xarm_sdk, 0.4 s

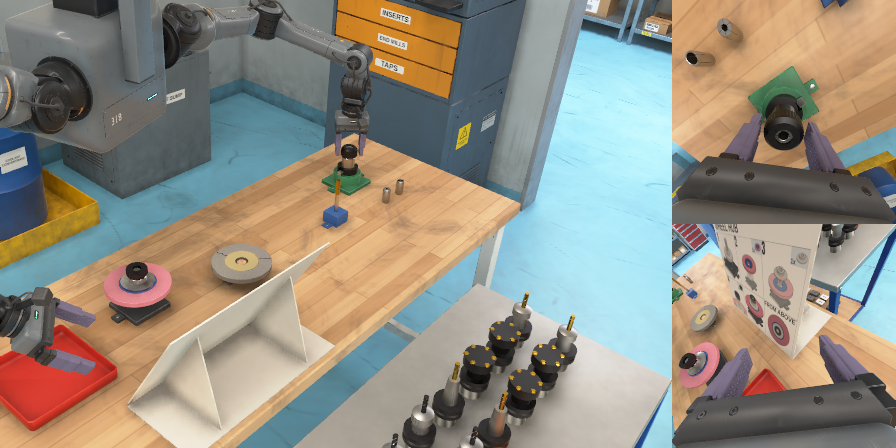R 280 -469 208, 58 53 -62, 56 -81 -17, 94. L 386 624 114, 0 1 -100, -88 -47 -1, 60. Base. Camera 974 -1225 1118, -26 79 -55, 93 36 8
right.set_servo_cartesian([280.3, -468.5, 208.0, -164.4, -50.0, 22.8])
right.set_gripper_position(850)
left.set_servo_cartesian([385.9, 623.7, 114.2, -179.7, 0.3, -62.2])
left.set_gripper_position(541)
base.move(0.0, 0.0, 0.0)

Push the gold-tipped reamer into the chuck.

right.set_servo_cartesian([280.3, -468.5, 208.3, -164.4, -50.0, 22.8])
left.set_servo_cartesian([384.3, 621.6, 140.9, -179.3, -2.0, -54.1])
